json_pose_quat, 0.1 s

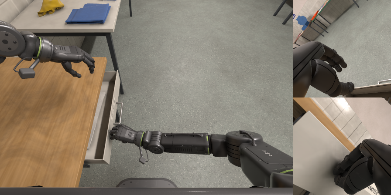R 337 153 724, 19 74 -64, 15 62 77, 0, tips 10 28 101, 18 37 104, 3 39 104, -10 42 102, -23 44 92. L 466 210 991, 14 -9 -99, -43 89 -14, 30, tips 12 -18 105, 17 -60 105, 3 -61 106, -10 -61 102, -23 -62 92. Base. Head 0 55. Camera 125 1 1334, 57 0 -82, 0 -100 0
{"right": {"position": [0.337, 0.153, 0.724], "rotation": [0.053, 0.109, 0.899, 0.420], "gripper": 0.000, "thumb": [0.010, 0.028, 0.101], "index": [0.018, 0.037, 0.104], "middle": [0.003, 0.039, 0.104], "ring": [-0.010, 0.042, 0.102], "little": [-0.023, 0.044, 0.092]}, "left": {"position": [0.466, 0.210, 0.991], "rotation": [0.055, -0.225, 0.971, -0.061], "gripper": 0.030, "thumb": [0.012, -0.018, 0.105], "index": [0.017, -0.060, 0.105], "middle": [0.003, -0.061, 0.106], "ring": [-0.010, -0.061, 0.102], "little": [-0.023, -0.062, 0.092]}, "base": [0.000, 0.000, 0.000], "head": [0.002, 0.961]}

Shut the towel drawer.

{"right": {"position": [0.337, 0.164, 0.724], "rotation": [0.054, 0.109, 0.899, 0.420], "thumb": [0.013, 0.049, 0.093], "index": [0.017, 0.029, 0.100], "middle": [0.004, 0.035, 0.102], "little": [-0.024, 0.045, 0.092]}, "left": {"thumb": [0.012, -0.019, 0.105]}, "head": [0.001, 0.960]}
